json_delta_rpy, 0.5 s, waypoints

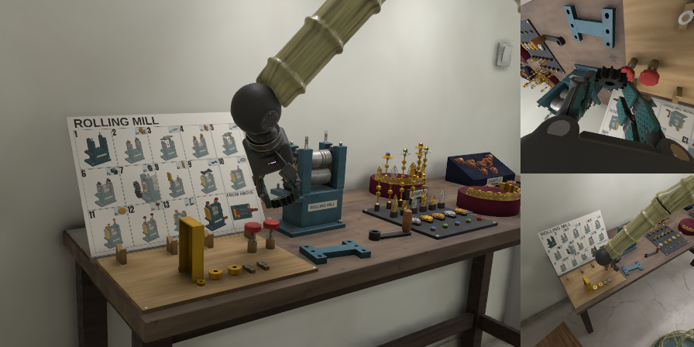R 737 -247 135, 3 -65 -76, 83 44 -34, 46. Base. Camera 369 740 400, 37 -90 -22, -92 -39 4

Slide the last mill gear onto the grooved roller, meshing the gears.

{"arm": {"position": {"x": 36.1, "y": -49.3, "z": 11.8}, "rotation": {"roll": 16.4, "pitch": 34.0, "yaw": 40.1}, "grip": 0.33}, "base": {"forward": -0.1, "left": 0.0, "turn_left": 0.0}}
